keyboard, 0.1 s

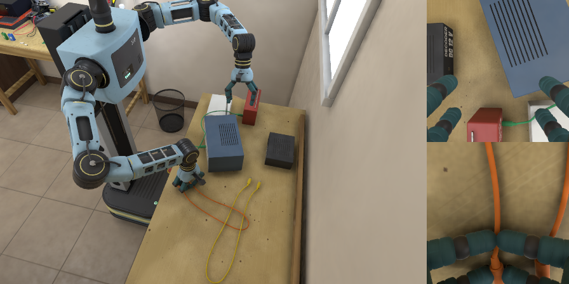R -77 955 573, 0 100 0, -72 0 -69, 0, tips 19 -8 105, 19 6 105, -19 11 108, -19 -11 108. L 127 738 844, 2 94 -35, -96 12 25, 77, tips 18 47 131, 19 -46 132, -19 -46 132, -19 47 131. Base. Camera 946, 2 77 64, 100 -2 0

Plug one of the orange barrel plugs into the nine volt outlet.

R> z5 thumb 0 -4 4 index 0 7 6 middle 0 7 6 ring 0 -7 6 L> x1
